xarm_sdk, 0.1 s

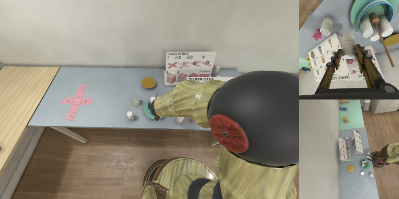R 463 215 1070, 60 -17 -78, 28 96 1, 43. Base. Camera 40 217 1779, 50 17 -85, 33 -94 0
arm.set_servo_cartesian([462.8, 214.7, 1069.9, 179.3, 38.7, 163.3])
arm.set_gripper_position(277)
base.move(0.0, 0.0, 0.0)

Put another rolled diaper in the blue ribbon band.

arm.set_servo_cartesian([430.1, 249.2, 1092.7, 179.7, 38.2, 169.0])
arm.set_gripper_position(219)
base.move(-0.1, 0.1, 0.0)
